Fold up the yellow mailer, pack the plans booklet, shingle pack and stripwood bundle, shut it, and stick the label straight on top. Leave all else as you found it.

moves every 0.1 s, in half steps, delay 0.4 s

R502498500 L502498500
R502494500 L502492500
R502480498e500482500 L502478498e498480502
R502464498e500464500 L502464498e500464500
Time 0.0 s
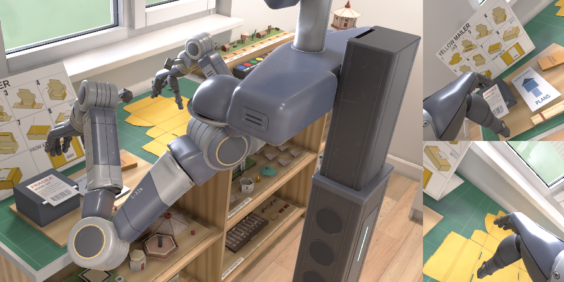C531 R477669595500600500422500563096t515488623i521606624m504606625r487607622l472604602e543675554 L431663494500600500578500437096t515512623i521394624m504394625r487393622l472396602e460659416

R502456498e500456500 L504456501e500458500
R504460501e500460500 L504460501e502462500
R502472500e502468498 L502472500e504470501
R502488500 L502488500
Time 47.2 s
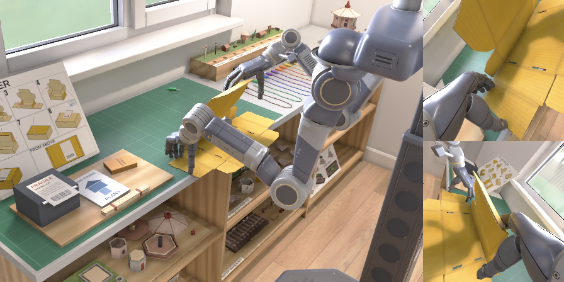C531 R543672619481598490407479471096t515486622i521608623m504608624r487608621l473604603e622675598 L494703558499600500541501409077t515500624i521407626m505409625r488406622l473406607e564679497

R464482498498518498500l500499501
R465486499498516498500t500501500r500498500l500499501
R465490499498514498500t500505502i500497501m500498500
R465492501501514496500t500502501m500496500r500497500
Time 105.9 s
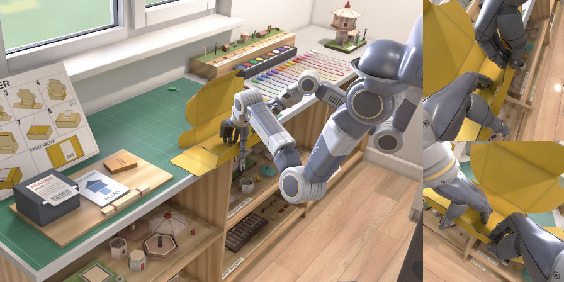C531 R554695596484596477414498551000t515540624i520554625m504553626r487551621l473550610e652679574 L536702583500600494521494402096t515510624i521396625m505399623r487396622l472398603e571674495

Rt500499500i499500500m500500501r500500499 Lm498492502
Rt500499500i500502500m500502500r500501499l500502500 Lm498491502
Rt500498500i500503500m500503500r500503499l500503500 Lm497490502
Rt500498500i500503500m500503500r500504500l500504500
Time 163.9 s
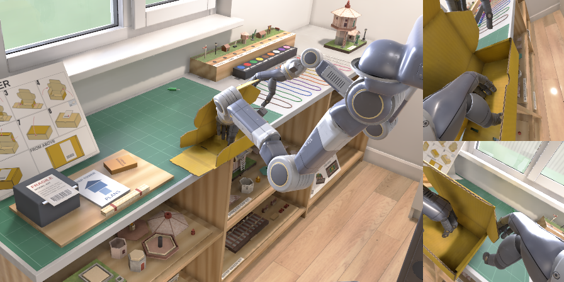C531 R551679622466593489413473541046t515516624i519577625m504577625r488578622l472580609e651677583 L531702590500600501489501401050t515487625i520422625m504422625r488421622l472418609e563670500

R467502510 Lt500495500m501500500
R498500502500498500500
R529500488495496495500i501502500 Li501501500
R542496493489492485500i501502501 L505522495
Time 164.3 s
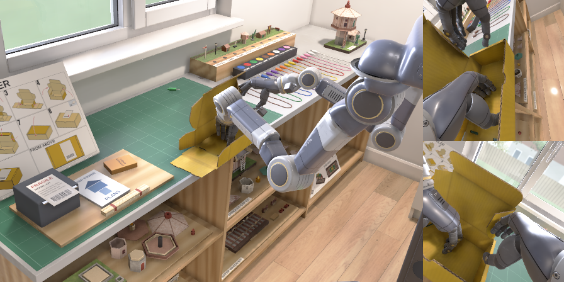C531 R540681617450586507423452541045t515516624i520576625m504577625r488578622l472580609e652678577 L530703589499600501489501401050t514485624i521419625m503420625r488421622l472418609e563670500

R543492507482490478500i500502501 Lt500495500i500501500m501501500
R542490523479490475500i500502501 Li500502500
R539492529478490477500
R524494521487494485500i499500500
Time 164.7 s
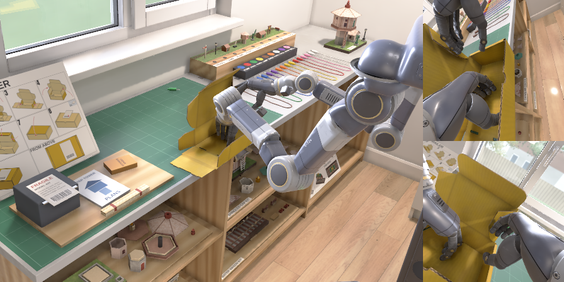C531 R543681616453588502420456540045t515516624i522577625m504577625r488578622l472580609e653679577 L530703589499600501489501401050t514485624i521419625m504420625r488421622l472418609e563670500

R507498508495498495500 Lt501496501i500503501m500501501
R500500500i499499499 Lm499501501
Li500503500
hold
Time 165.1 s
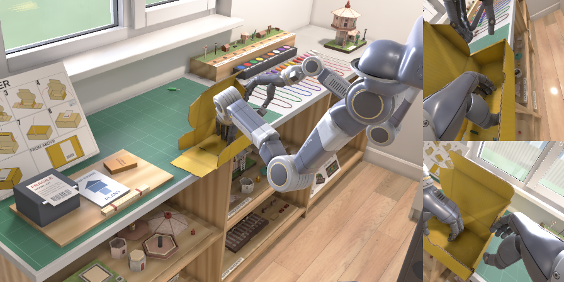C531 R551679621467594487412475540046t515516624i522578626m504577625r488578622l472580609e650676584 L530703590499600501489501401050t514485624i521420625m505421625r488421622l472418609e563670500

hold
Li499500500
R508496510501494494500t500498500i500502500m500502500r500501500l500501500 L503512495498496498500t502495500i500499500
R525492528503482486500 L499490496500488498500
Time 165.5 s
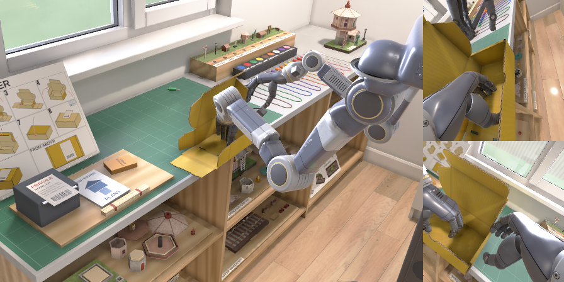C531 R551679621468594487412475540046t515516624i521577625m504577625r488578622l472580609e650676585 L530702590499600501489501401048t514485625i521422626m504422626r488421622l472418609e563670500

R534488525506474483500 L501462496500482500500t502497499i500499500m500501500
R529486496512472484500 L514430493500478500500t500502500m500500499
R523488468513470486500e499488522 L525414489502476500500t499504500
R518488455513470486500 L527414487502474500500t499504500
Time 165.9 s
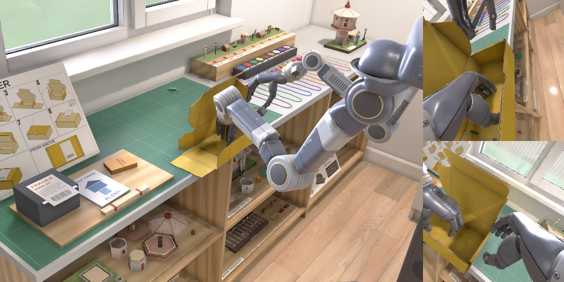C531 R553679622471595486409478536047t515516624i521578625m504578625r488578622l472581609e648675588 L530702589500600500491500400046t515483625i521422626m504421626r488421622l472418609e563670500

R504494454513474488500 L513436478500472498500t499503500i500499500m500499500
R479504455510480492500 L489472457501470494500
R464510458506484493500 L475496442502470490500t500502500i500499500m500499500r500499500l500499500
R460512457506484493500 L472502437502470490500
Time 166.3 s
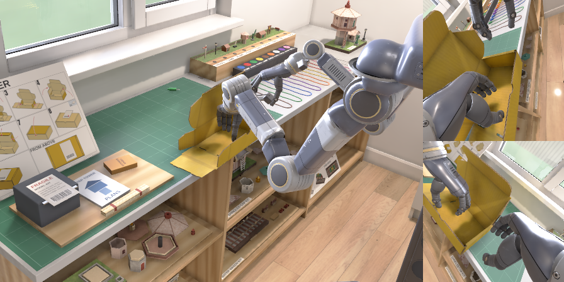C531 R559677621485598489402487514049t515515624i521579625m504579625r488579622l472581609e648672594 L533687588500600501509501400047t515483625i521421626m504422625r488421622l472418609e564670500

R460512457508484493500 L472500437504470493500i500499500m500499500
R462512457505486495500 L472500437504468493500r500499500
R462510457505486495500 L474502439502468492500t500501500i500499500m500499500l501499500
R462512459505484495500 L474502439502470492500
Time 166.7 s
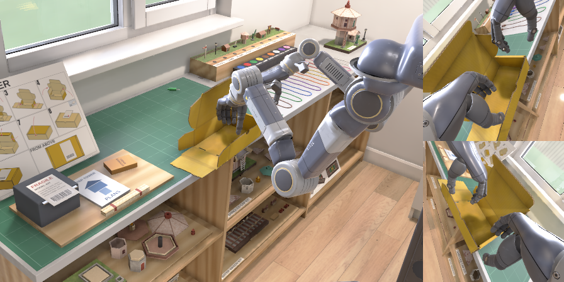C531 R555678612493600494400493498049t515515624i521579625m504579625r488579622l472581609e643670596 L531682578505600502531501405050t515486625i521421626m504421625r488420622l472418609e568673495

R469526471505484495500 L479508455502476492500t500499500i500501500m500501500l500501500
R478546495502482498500 L490522481t500499500i500501500m500501500l500501500
R487562512500480502500 L498532500500498500500t500497500i500502500r500502500l500502500
R490566518500480502500 L501532504t500492499i500504500m500502500
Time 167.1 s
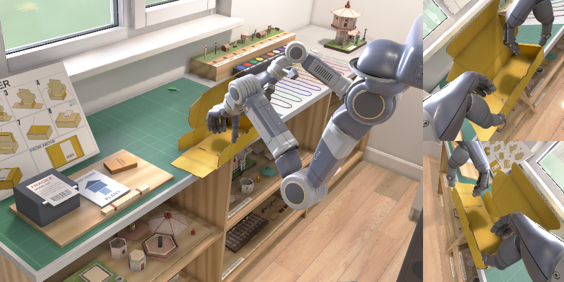C531 R546681602499600499401499486049t515515624i521579625m504579625r488579622l472581609e636667597 L525682565509599507553501415052t515487625i521420626m504420625r488419622l472417609e573676490

R491564514500482500500 L503532505t500497500i500502500m500501500r500503500l500502500
R492556511502484500500 L501534504t501490498i500506499m500504499
R494546507502490502500 L501534504t500501500i500501500m500502500r500502500l500502500
R498534502500496502500 L501534504t500502500
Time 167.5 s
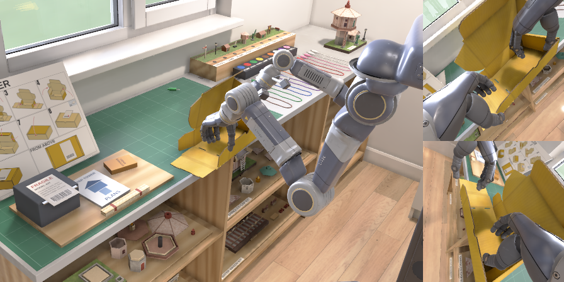C531 R541692602500600500404500471049t515515624i521579625m504579625r488579622l472581609e635667597 L522687561511599509560500420049t515485625i521421626m504421625r488420622l473418609e577677488

R502522498 L502524502
R504522499t499502500 L500512502i500499500
hold
hold
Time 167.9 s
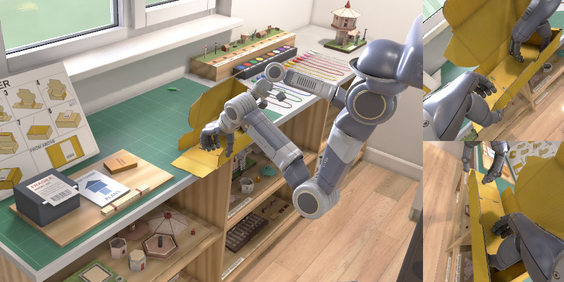C531 R539703604500600500408500462050t515514624i521579625m504579625r488579622l472581609e635667597 L522695562511599508560500420039t515479624i521425625m504424625r488423622l473420609e580678486

Ri500501501
Rt499503501
Rm499501501
Rt499504501 L498498502
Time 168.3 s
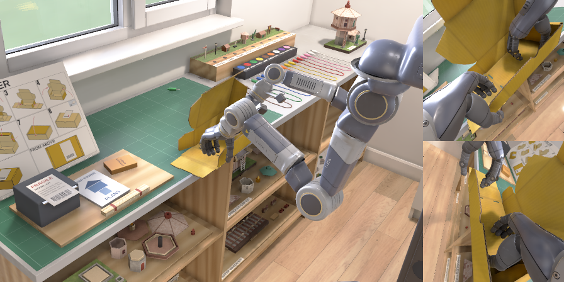C531 R539703604499600501408500462050t515513624i521578625m504578625r488579622l472581609e634666597 L522697563511599508560500420044t515482624i521424625m504424625r488423622l473421609e580678486

hold
Rt499504500
Ri500502500
Rt498505500
Rm501500500 Lt500496500i500504500m500504500r500504500l500504500
R504528499 L497502504500496500500t501491499i500505499m500502500
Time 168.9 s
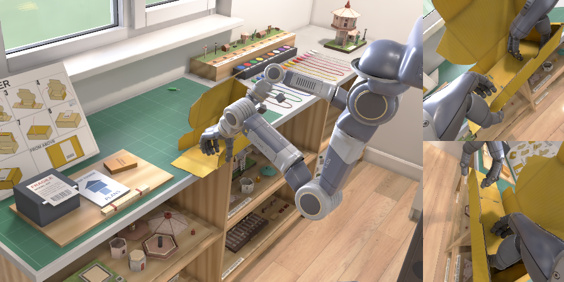C531 R539703604500600501408500462050t516514625i521578625m504579625r488579622l472581609e634666597 L522697563511599508560500420044t515482624i521424625m504424625r488423622l473421609e580678487

R504532499i500502500 L492502511500494500500t500497500i500503500m500502500l500502500
Rt498506499i499503500 L472500525t500490498i500505499m500503499l500501500
L457498540t501481495i500511498m500506499l500501500
L464498554t500498500i500501500m500501500r500504500l500505500
R506532499m500499500 L481498563500502500500t499507502i500495501m500499501r500500499l500501500e455480527
Rt498507500 L507500565500510500500t499514503
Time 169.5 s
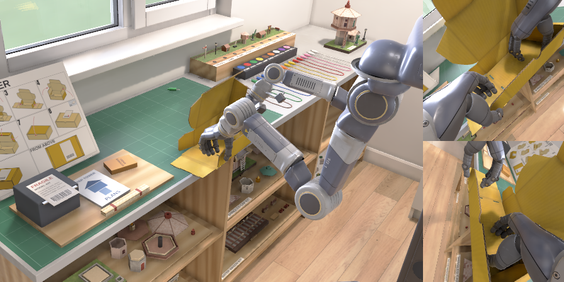C531 R539703604500600501408500462050t516514625i521578625m504579625r488579622l472581609e634666597 L521697564511599509562500421035t516477624i521428625m504426625r488427622l473424609e577677488

L526502561500516502500t500510502r500498500l500498500
Rt497508500 L541504547491514504500t501506500i500499500
Ri500503501m499499500 L548504533482510507500
L545504518480502508500t502500500
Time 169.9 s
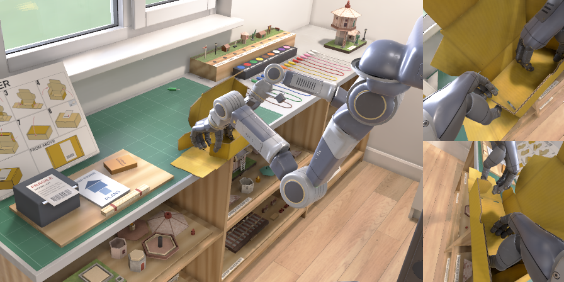C531 R539703604499600501408500462050t516513624i521578625m504579625r488579622l472581609e634666597 L515696576511599508560500420032t514476624i521429625m504428625r488428621l472427609e568673495

Rt497508500i500504501 L531504507484494507500
Rt497509500 L498500500500496500500t502498500
L467498491516502493500t504500500
Rm501501500 L443498470520496492500t503499500
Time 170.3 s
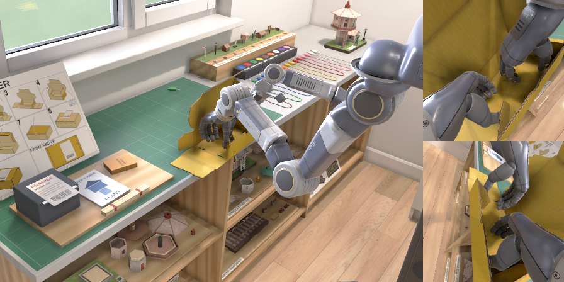C531 R539703604499600501408500462050t515514624i521578625m504578625r488579622l472581609e634666597 L525697585507600496553493416040t514483625i521427625m504428625r488427622l472425609e566671499

L435500452518488492500t502503500i500496500m500496500r500496500l500496500
L442498445514488491500t499503500
Rt497508499 L450498445511494488500i500496500m500496500r500496500l500496500
L457500444509496488500t498504500i500495500m500495500r500495500l500495500
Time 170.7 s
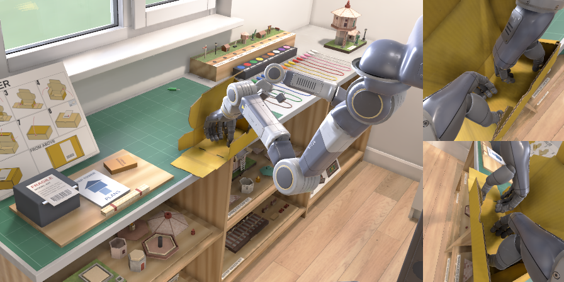C531 R539703604500600500408500462049t515515625i521579626m503578625r488579622l472581609e634666597 L521697584509600501554496416038t516481625i521427625m504428625r488427622l472425609e567672497

L457500444509496488500i500497500
L457498444511496486500t499507500i500493500m500493500r500493500l501495500
L455500450509498488500t500503500i500497500m500497500r500497500l500497500
Ri499503500 L452502476506498491500t500505500i500495500m500495500r500495500l500495500
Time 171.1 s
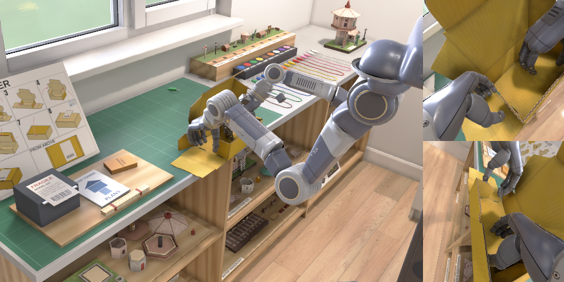C531 R539703604500600500408500462049t515515625i521579626m504579625r488579622l472581609e634666597 L510696572517598513560500420045t516484625i521423625m504424625r488423622l472421609e567673492

Rt496509499 L446504503503498495500l500497500
L439506528l500498500
Ri500502500 L441508547
L468508557500500500500
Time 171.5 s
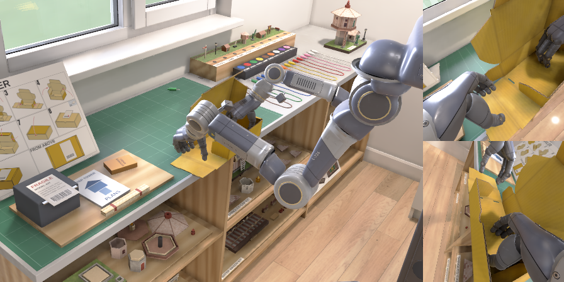C531 R539703604499600500408499462049t515515624i521579626m504579625r488579622l472581609e634666597 L501696560525595520562500421056t515489625i521417625m504418625r488417622l473415609e563672490

L499506555
Ri500502501 L522502539
L535500518
Rm499500501 L546500485
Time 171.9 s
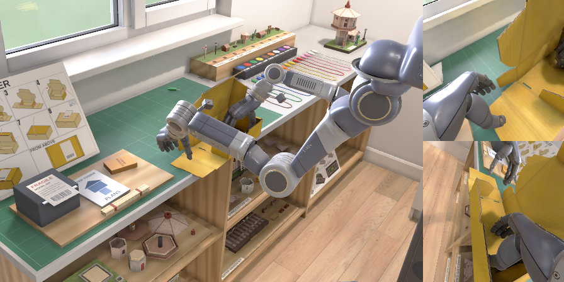C531 R539703604500600500408500462049t515514624i521579625m504579625r488579622l472581609e634666597 L489697567527594521562500421062t515492625i521415625m504415625r487414622l472412609e553665496

Rt497510500 L551500462498500502500
L560500470492500509500
L569500494486500518500
L567500520485498523500
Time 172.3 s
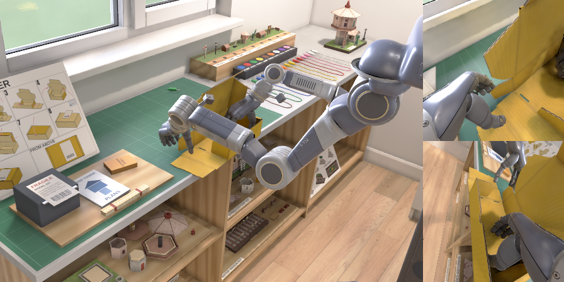C531 R539703604499600500408500462049t515514624i521579625m504579625r488579622l472581609e634666597 L494697574527594521562500421062t515492625i521415625m504415625r487414622l472412609e557668496

Ri501503500 L558502535486492526500i500502500
Rt497510499 L545506540495486525500i500503500
Rm501500500 L532510541505482526500
L520510543507478524500
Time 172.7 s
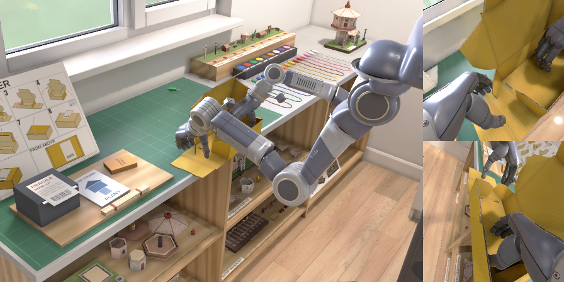C531 R539703604500600501408500462049t515514625i521578626m504579625r488579622l472581609e634666597 L508696569517597515563501422063t515492625i521413625m504415625r487414622l472412609e569674492

L511508545506478522500i501500501
L505506546503480517500
L498506538500484510500i501499500
Ri500502501 L496502511498496500500i500499500
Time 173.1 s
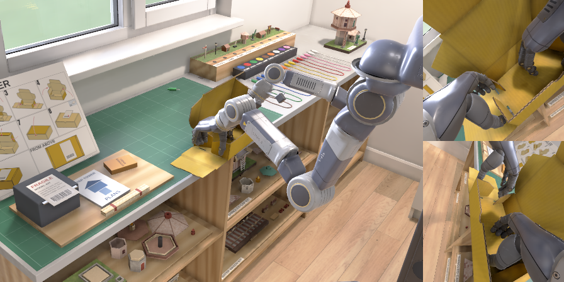C531 R539703604500600501408500462049t515515625i521579625m504579625r488579622l472581609e634666597 L516698577495599514571513430061t514492625i520416625m504415625r488414622l472412609e578677491

L494500480498510491500t502500499
Rm499499500 L492498460497520485500i500499500m501498500
Rt496510498i500501500 L489498455498522481500
L483496462496522479500m500499500
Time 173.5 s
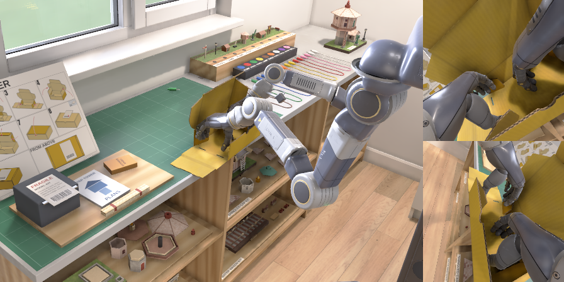C531 R539703604500600501407500462049t515515625i521579625m504579625r488579622l472581609e634666597 L517698585483598514577522440061t514492625i521416626m503416625r488414622l472412609e577677494

L475494464492520478500t499501500
L468490459493516482500
L466490456497510487500
Rm501500500 L478494471497506493500m500501500
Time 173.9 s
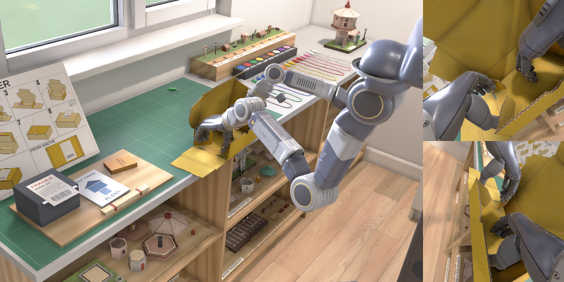C531 R539703604499600500408499462049t515515624i521579625m504578625r488579622l472581609e634666597 L516697576499599513569510428062t516492624i521415626m504414625r488414622l472412609e576677491

Rt496511499m501501500
hold
hold
Rt496511500i500500501
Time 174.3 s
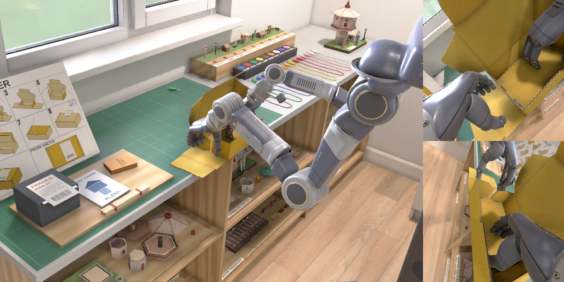C531 R539703604499600500408499462049t515514624i521579625m504578625r488579622l472581609e634666597 L510695568510599510563502422063t515492624i521415626m504414625r488414622l472412609e570675491

hold
L498506502
Rt495511499m499500500
L498504502
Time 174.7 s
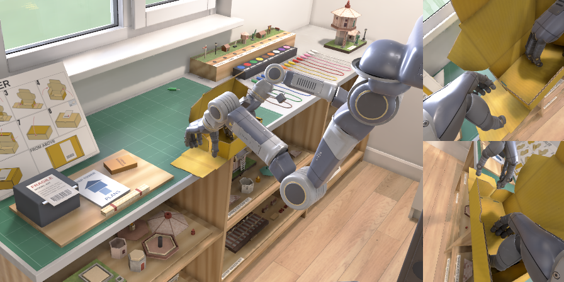C531 R539703604499600500407499462049t515515624i521579625m505579625r488579622l472581609e634666597 L510695567510599509562501422062t515492624i521415626m504415625r488414622l472412609e570675491

hold
hold
Ri500500499 L505492497509490508500t500498501i500502500m500502500r500502500l500502500
L509480494519480518500t500492501r500504500l500504500
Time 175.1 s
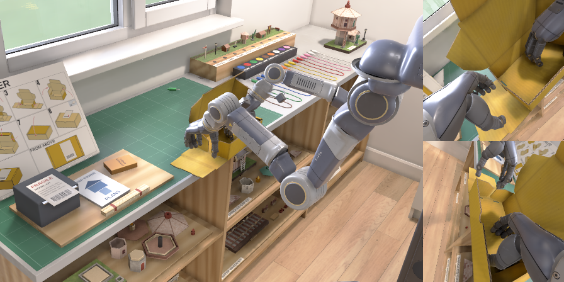C531 R539703604499600500407500462049t515515625i521579626m504579625r488579622l472581609e634666597 L510695567510599509562501422062t515492624i521415626m504415625r488414622l472412609e570675491

L514476493522478521500t500496500m500503500r500503500l500502500
L514474501522478521500t500493500i500503500r500503500l500502500
L512472523523482519500t501484498i500509499m500505499
Ri500499501m501499501 L509468543523486517500t500498500i500501500m500501500
L506466558523490515500t500505500i500499500
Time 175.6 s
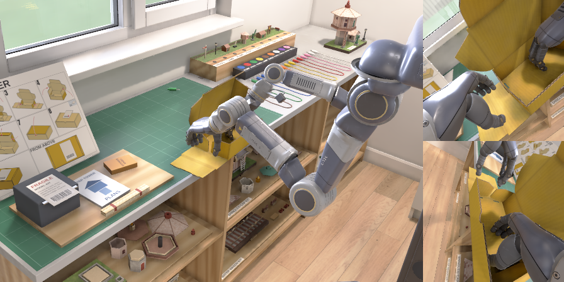C531 R539703604500600501407501462049t515515625i521579625m504579625r488579622l472581609e634666597 L511692566497598521570517431055t515487625i521416626m504417625r488417622l472416610e580678487

Rt496511498 L501470566522494513500i500497500
L482478556513496507500
L467488540
Rt500505499 L463496529502500500500
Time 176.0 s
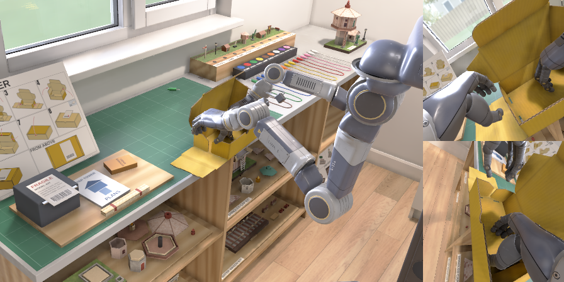C531 R539703604500600501407500462048t514516624i521579625m504579625r488579622l472581609e634666597 L513684575481591537574538444047t515482624i521420626m504419625r488418622l473417610e585679485

Rt501503500 L471500521
Rt502501501m500501500 L498500500
Rt502499501m500502500 L524500474496502499500t500503500i500496500m500493500r500497500l500496500
Rt503497501 L530506443488508498500t500504500m500493500r500496500
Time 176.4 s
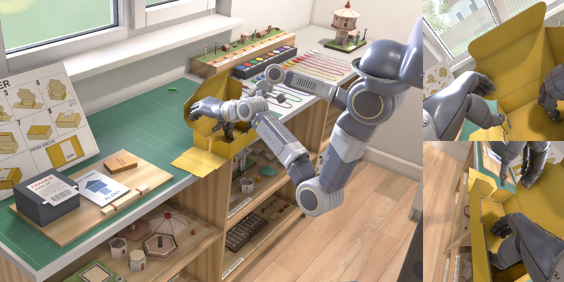C531 R538703604498600500408498462040t511522623i521578625m504577625r488579622l472581609e635667597 L507680585478588542573544448052t515487624i521419625m504421625r488418622l473417610e579678490

Rt503496502i499501501 L524508423481514494500m500495500
Rt504494502 L518508422479516494500t500506500i500495500m500495500r500494500l500496499
Rt505493502i499502500 L514510433483516494500t500504500i500496500m500498500r500496500l500497499
Rt506492502i499503500 L508512453488512498500t500508500i500492500m500494500r500493500l500494498
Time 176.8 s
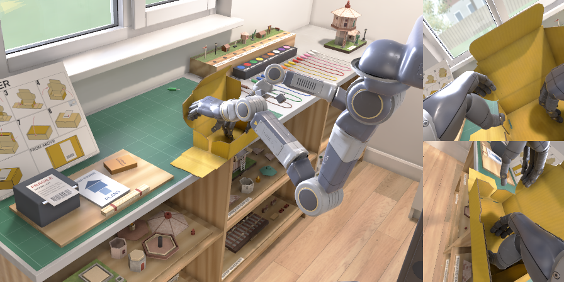C531 R538703604498600500408498461041t512522623i521578625m504579625r488579622l472581609e634666597 L511681579479590539572541444058t515489624i521416625m504415625r488416622l472413610e582679487

Rt506491502 L502512470493510503500t500504500i500497500m500497500r500497500l500497499
Rt507490502i499503500 L498512479497508505500t500508500i500492500m500492500r500492500l500493497
Rt507489502i499504500 L497512483499506506500t500504500i500497500m500497500r500496500l500497499
Rt507488501 L497512487501506504500t500509500i500492500m500491500r500491500l500493497
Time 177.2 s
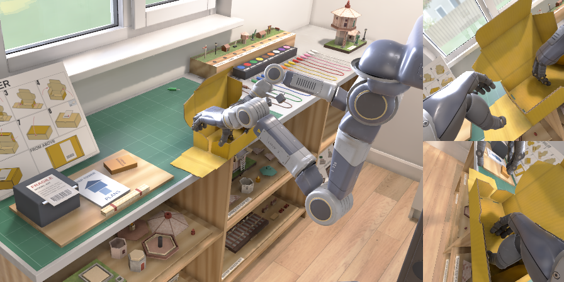C531 R538703604498600501408499461042t512521624i521577625m504579625r488579622l472581609e634666597 L514683564486594530567532432069t515495624i521411625m504411625r487410622l472409609e587680483

Rt506487501 L496512489503506507500t500504500i500496500m500496500r500496500l500497499
Rt506486501 L496512491503506507500t500508499i500491499m500491500r500491500l500494497
Rt506485501m500499500 L498512489503506507500t500504499i500496500m500496500r500496499
Rt506484501 L498512489503506507500t500508497i500492497m500491498r500491498l500493496
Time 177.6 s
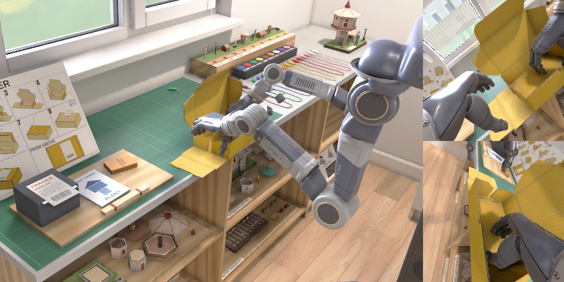C531 R538703605499600501408500461043t514521624i520579625m504579625r488579622l472581609e634666597 L514685560484594530561534429084t515503625i521404625m504404625r487403622l472403606e590680481

Rt506483501 L500516490503506507500t500502499i500498499m500497500r500497500l500498499
Rt506482501m499500500 L500516490503506507500t500509496i500492496m500491497r500491496l500493495
Ri501504501 L503520486504506509500t500506497m500494497r500495497l500496497
Rt507481501 L514530474510504512500t500510495i500491495m500491495r500492495l500493495
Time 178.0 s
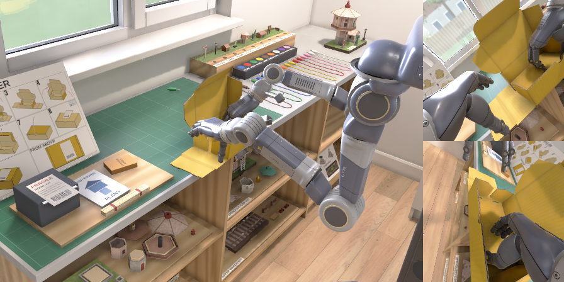C531 R538703605499600501408499461044t514520624i520578625m504579625r488579622l472581609e634666597 L513688558480592533556538427096t515511623i521396625m504396625r487395621l472396603e594680480

Rt507480501 L526542465516502513500t500503498i500497498m500497498r500497498
Rm501500500 L536550456519500514500t500506497i500494496m500494496r500494496l500494496
Rt504484500 L541556451521498515500t497504497l500495496e591480486
Rt501492500i501501500 L543560450521496515500t502507495i499493495m500494495r500494496l499493494e584476499
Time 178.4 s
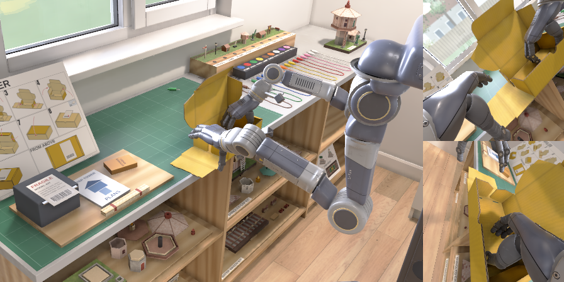C531 R538703605499600501408499461046t515517624i521578625m503579625r488579622l472581609e634666597 L514693554475589538550546426096t515519620i522388621m504387621r487387618l473392600e602680477

Rt499510499i500495499m500498499 L543560450521496517500t500504497l499495496e571476513
Rt499528496i500488498m500494499 L540560453521496517500t501504497i500496497m500496497r500496497l499496496e551480521
Rt500543490i500480496m500490498 L532566466519496514500
Rt502547487i500477495m500491498 L520574482518498514500t500501499
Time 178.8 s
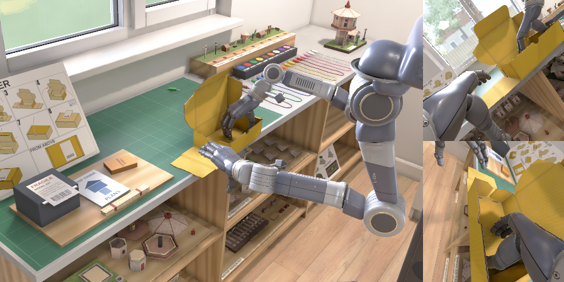C531 R538703605499600501408499462057t518507625i521579626m504579625r488579622l472581609e634666597 L522704544465579551545562436096t514525616i521382616m504381617r487380614l472385594e621676475

Rt502536490i500490498m500496499 L506578501514500511500l500499499
Rt500505500i500503502m500503502 L489572514509500508500
Rt497468509i501522505m500514504 L470546524507500506500
Rt497468508i501527505m499517504 L458520534505500503500
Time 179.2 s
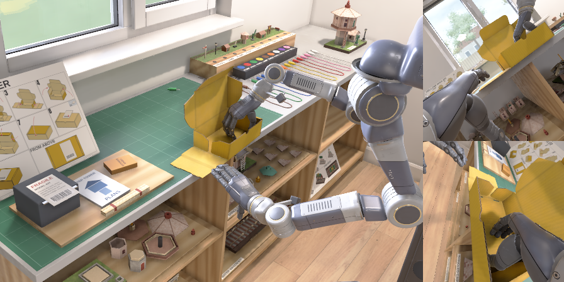C531 R539703605500600501408500462015t517536620i520562622m504569622r488579622l472581609e634666597 L530719536455565561539576447096t515529613i521378613m504377614r487377611l471381591e627673479

Rt498472506i501531505m499519505 L449510536504500503500
Rt498474503i501528502m499515503 L452508533504500503500
Rt498476503i500524501 L471504521
Rt498476502m500507502
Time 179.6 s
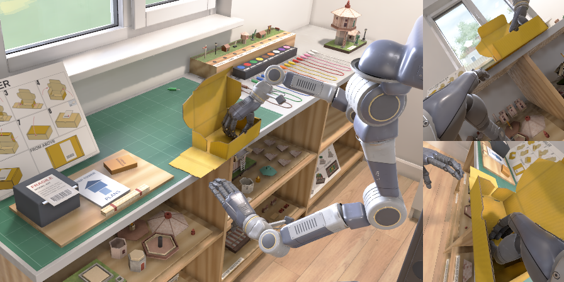C531 R539703604498600500408498462020t517534621i521566623m504573623r488579622l472581609e635667597 L524729541452559565535581453096t515529613i521378613m504377614r487376611l471381590e615678480

Rt498477501i500498500
Rt498479500i500487500m500503501 L500500502
Rt498481500i500485500m500502501 L498492500498502500500t500499501i500502501m500502501r500502501l500501501
Rm500501501 L495464495498508498500t500497502i500503502r500501501
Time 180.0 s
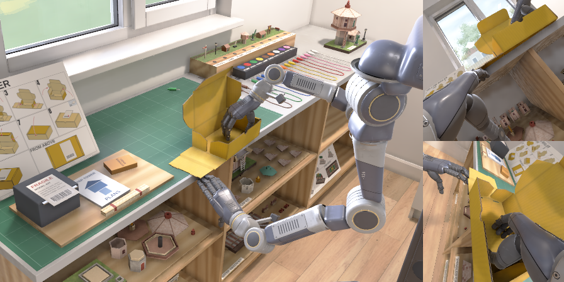C531 R538703604498600501408498462054t516520623i521595625m504584626r488579622l472581609e634666597 L517730546451557566534582455096t515529613i521378613m504377614r488377611l471381590e607679479

L492438488496516497500t500490505i499507503m500504501r500503503l501504504
Rt499491500m501500501 L492434488493524496500t501478509i499513505m500507502
Rt500495500i500499500m501499501 L491440492489530494500t501476509i499514506m500507503r499504504l500505505
Rt500499500i500498500m501498501 L491448496487532493500t501473507i500514505m500507503l500504503
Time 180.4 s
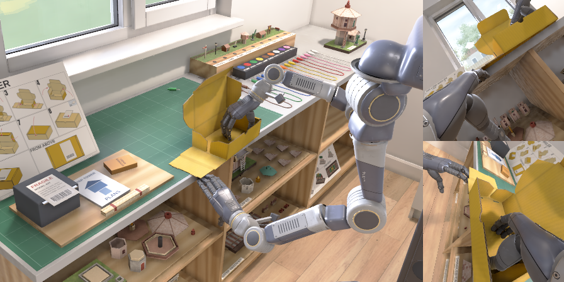C531 R538703604499600501408499462059t514507624i521580625m504583626r488579622l472581609e634666597 L517725545454558568533582452096t515527614i521380615m504379615r488380612l471382591e609679479

Rt501503501m500497501 L488454499487532495500t501481504i500509504m500505502r500505503l500504503
Rt501506501m500496501 L489456502487532495500t501483501i500509503m500505502r500504502l500504503
Rt502509501m500495501 L489456504487532495500t500487500i500514505m500511505r500507504l500506504
Rt502511501i499498500m500494501 L488458510484532497500t499494500i500508504m500509505
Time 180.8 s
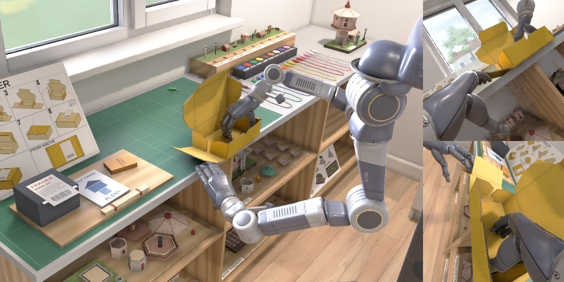C531 R538703604498600501408499462065t513502624i522580625m504583625r488579622l472581609e634666597 L515712543472565571523576439091t516499625i520396621m504389619r487384617l472387596e606680480

Rt502513501m500493501 L489460514482530498500t498527497i501492500m500494501l500504503
Rt502515500m500492500 L490458518482530498500t499526499i501488499m500497502r500505502l500503503
Rt503517499m500491500 L490458520482530498500t500517498i501495499m500503501r500509501l499503502
Rt503519499i500501500m500489500 L491458525482528500500t500504500i500500501m500506502r500506501l500505503
